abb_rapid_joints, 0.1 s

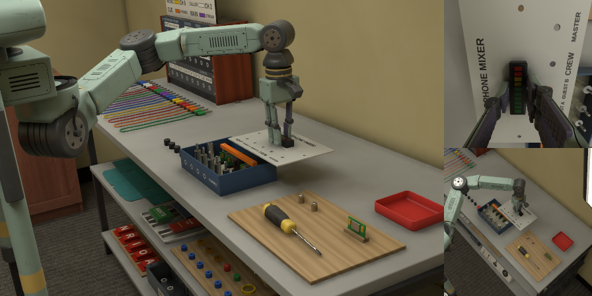R joints -39 106 86 92 74 94 38, 750 -85 115, -1 0 -100, -100 5 1, 24. Torso joints 609. Base. Camera -8 -1182 576, 44 83 -34, 86 -50 -8
MoveAbsJ [-38.7,105.8,85.5,92.4,73.6,94.1,38.1], vmax, fine, tool0;
g_MoveTo 23.5;
Set_torso [609.2];
Set_base [0.0,0.0,0.0];

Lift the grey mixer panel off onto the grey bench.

MoveAbsJ [-30.2,105.3,87.7,83.5,75.0,94.0,38.8], vmax, fine, tool0;
g_MoveTo 13.4;
